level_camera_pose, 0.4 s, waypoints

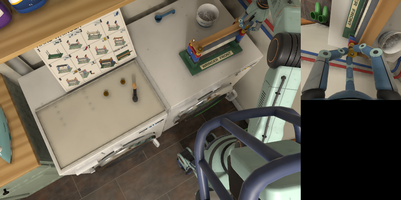R 461 924 645, 0 100 0, -31 0 95, 17, tips 0 -15 144, 19 3 145, -15 4 144. Base. Camera 1125, 0 96 29, 100 0 0
R615731411500600500469500595017t500500500i500500500m500500500 B500500500

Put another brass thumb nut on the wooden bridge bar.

R615732413500600501556500583002t501504499i479504493m516499492
